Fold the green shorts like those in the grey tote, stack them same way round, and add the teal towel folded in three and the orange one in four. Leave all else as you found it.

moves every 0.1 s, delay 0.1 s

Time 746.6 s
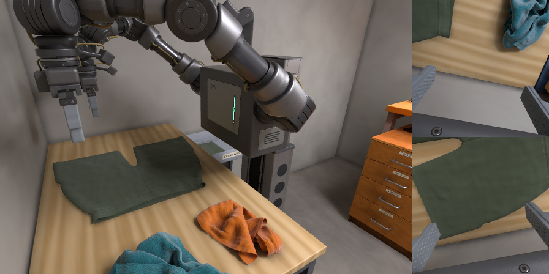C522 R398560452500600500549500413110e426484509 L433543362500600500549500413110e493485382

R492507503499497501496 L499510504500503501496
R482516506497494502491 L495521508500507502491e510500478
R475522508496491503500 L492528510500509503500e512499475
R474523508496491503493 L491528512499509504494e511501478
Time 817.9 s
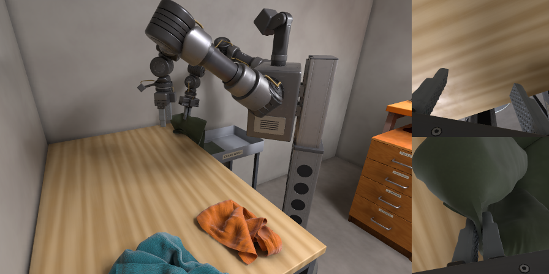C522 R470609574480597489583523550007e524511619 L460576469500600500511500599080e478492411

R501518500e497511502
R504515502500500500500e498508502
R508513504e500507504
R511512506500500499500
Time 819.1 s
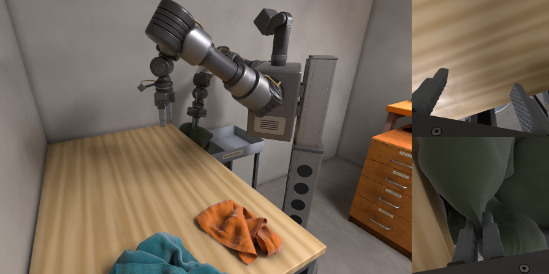C522 R484627581483598491584519551007e526524628 L460576469500600500511500599080e478492411

R517511509501500498500e508512513
R518511509e509517514
R519512510501500498500e509515513
R519512511
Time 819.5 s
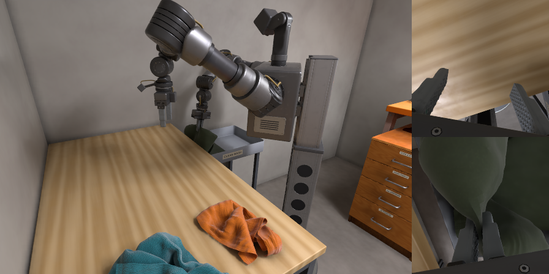C522 R491632585485599492584517551007e530530633 L460576469500600500511500599080e478492411

R518512510501500498500
R518513510
R518515510
R518517510e513518514
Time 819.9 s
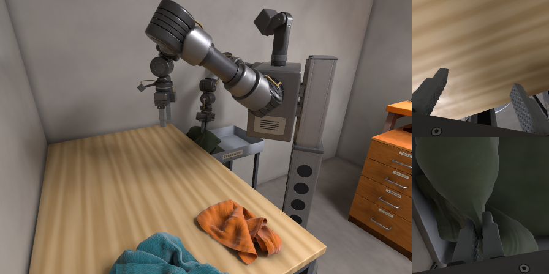C522 R498637589487599493585515551007e533534637 L460576469500600500511500599080e478492411

R517517509e515523515
R518518510499501501500
R517519510
R517519509499500501500
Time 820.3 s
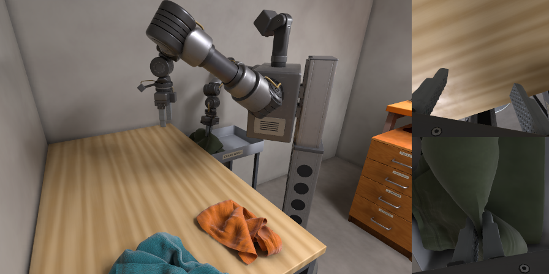C522 R504643593486599492585516551007e538541642 L460576469500600500511500599080e478493411

R516519508
R515518508499500502500
R513517507498500504500
R512516507497500505500
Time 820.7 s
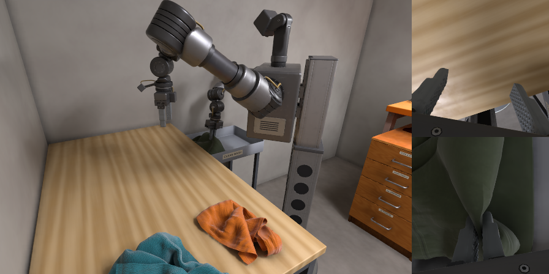C522 R511652596483598491584519551007e547549648 L460576469500600500511500599080e478493411

R511515506497500505500e531523515
R510514505497500506500
R509514505497501506500
R507513505497501506500
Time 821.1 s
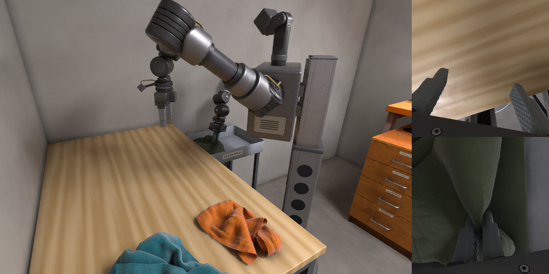C522 R514657598477596487583526550007e556556652 L460576469500600500511500599080e478492411

R504507503
hold
hold
hold
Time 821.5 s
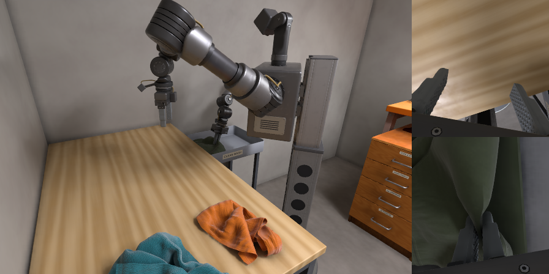C522 R516660599473595485582531549007e563559654 L460576469500600500511500599080e478492411

hold
R501500500
hold
hold
hold
R500500500
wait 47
R502503500498500502500
